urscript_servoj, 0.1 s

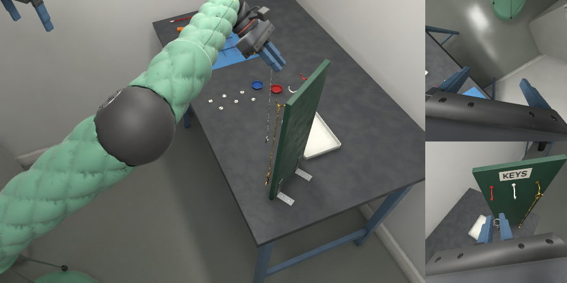R joints -41 139 28 78 84 -94 -70, 861 -658 443, -6 -75 -65, -100 5 2, 15. L joints 127 25 -93 99 -55 97 -104, 641 -36 550, 0 0 -100, 0 100 0, 110. Torso joints 681. Camera 162 -852 1063, 51 31 -80, 46 -89 -5
servoj([-0.7205, 2.4336, 0.4952, 1.3631, 1.4594, -1.6378, -1.2281]) # right
rq_move(221) # right
servoj([2.2145, 0.4377, -1.6202, 1.7363, -0.9651, 1.6908, -1.8182]) # left
rq_move(0) # left
set_torso([0.681])

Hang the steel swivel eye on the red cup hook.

servoj([-0.7279, 2.4453, 0.4740, 1.3284, 1.4424, -1.6534, -1.2179]) # right
rq_move(236) # right
servoj([2.2150, 0.4391, -1.6197, 1.7380, -0.9647, 1.6906, -1.8178]) # left
